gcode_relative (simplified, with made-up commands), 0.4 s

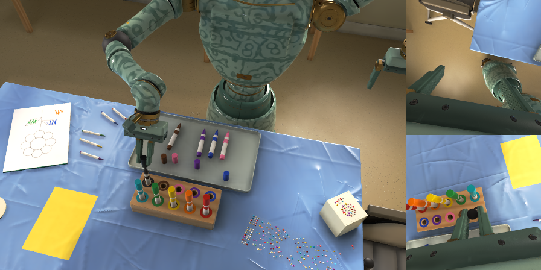R 687 -214 177, 50 0 -87, 0 -100 0, 18. L 363 440 304, 0 0 -100, 0 -100 0, 110. Base. Camera 1195 73 1046, -58 -13 -80, -23 97 1

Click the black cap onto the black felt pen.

T1 G91 G1 X0.9 Y-1.1 Z0.5 A0.0 B0.3 C-0.2 S0.4
